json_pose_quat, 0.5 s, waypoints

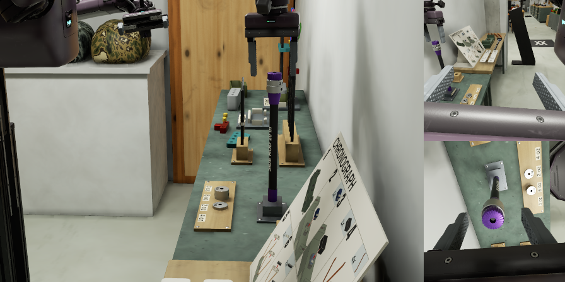R 612 -239 334, 3 0 -100, -98 20 -3, 73. L 297 157 382, 9 -99 -7, -99 -8 -14, 110. Base. Camera 478 -1564 583, 0 96 -29, 100 0 -1
{"right": {"position": [0.612, -0.239, 0.334], "rotation": [0.011, -0.631, 0.776, -0.011], "gripper": 0.073}, "left": {"position": [0.297, 0.157, 0.382], "rotation": [0.423, 0.506, -0.529, 0.535], "gripper": 0.110}, "base": [0.000, 0.000, 0.000]}

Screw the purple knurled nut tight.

{"right": {"position": [0.574, -0.240, 0.359], "rotation": [0.135, -0.618, 0.765, -0.119], "gripper": 0.090}, "left": {"position": [0.296, 0.156, 0.382], "rotation": [0.422, 0.506, -0.529, 0.535]}}
